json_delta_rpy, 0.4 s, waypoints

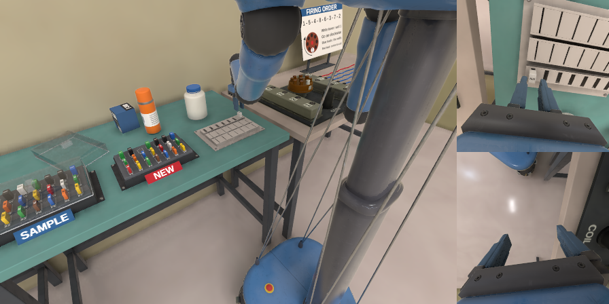R 212 -555 47, 0 0 -100, 97 24 0, 94. L 598 -75 78, 1 0 -100, 3 100 0, 25. Base. Camera -300 568 614, 68 -42 -60, -56 -82 -6

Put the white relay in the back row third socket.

{"right": {"position": {"x": -0.1, "y": 0.0, "z": 0.0}}, "left": {"position": {"x": -0.4, "y": -0.7, "z": -41.1}, "rotation": {"roll": -0.1, "pitch": 0.5, "yaw": 1.0}}, "base": {"forward": -0.1, "left": 0.0, "turn_left": 0.0}}
